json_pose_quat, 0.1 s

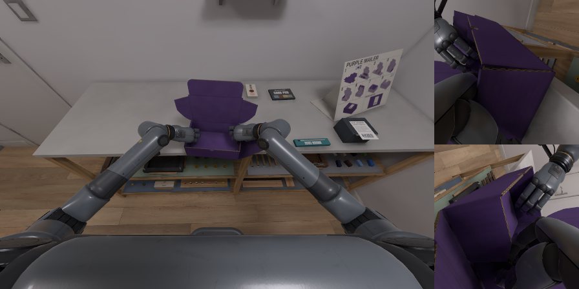R 559 -106 851, 60 2 -80, 2 100 3, 0, tips 20 41 123, 24 55 120, 6 54 116, -15 75 121. L 571 133 833, 65 -5 -76, 9 100 1, 27, tips 17 -25 123, 25 -68 125, 6 -68 125, -14 -68 121. Base. Head 0 55. Camera 122 0 1405, 57 0 -82, 0 -100 0
{"right": {"position": [0.559, -0.106, 0.851], "rotation": [0.315, 0.014, 0.949, 0.013], "gripper": 0.000, "thumb": [0.020, 0.041, 0.123], "index": [0.024, 0.055, 0.120], "middle": [0.006, 0.054, 0.116], "ring": [-0.015, 0.075, 0.121]}, "left": {"position": [0.571, 0.133, 0.833], "rotation": [0.345, 0.045, 0.937, -0.012], "gripper": 0.027, "thumb": [0.017, -0.025, 0.123], "index": [0.025, -0.068, 0.125], "middle": [0.006, -0.068, 0.125], "ring": [-0.014, -0.068, 0.121]}, "base": [0.000, 0.000, 0.000], "head": [-0.002, 0.959]}

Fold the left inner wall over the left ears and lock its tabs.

{"right": {"position": [0.560, -0.107, 0.846], "rotation": [0.311, 0.015, 0.950, 0.012], "thumb": [0.024, 0.058, 0.116], "index": [0.023, 0.046, 0.116], "middle": [0.006, 0.049, 0.114]}, "left": {"position": [0.572, 0.132, 0.863], "rotation": [0.324, 0.049, 0.945, -0.014], "thumb": [0.016, -0.025, 0.123], "index": [0.025, -0.069, 0.125]}, "base": [0.000, 0.000, 0.001]}
